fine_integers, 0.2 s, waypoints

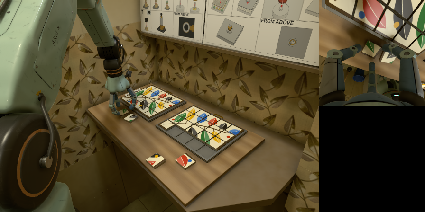R 466 289 845, 0 0 -100, -37 -93 0, 56, tips 0 -36 147, 32 18 147, -31 18 146. Base. Camera -68 -288 1294, 70 50 -51, 54 -84 -9
46586,28857,84503,-30816,5903,-3,5631,0,-3626,14686,3167,1817,14673,-3093,1782,14620,0,0,0

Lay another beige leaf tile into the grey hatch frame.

46538,28945,83703,-30819,5894,-1,5643,0,-3625,14690,3172,1828,14667,-3103,1795,14617,-9,0,0
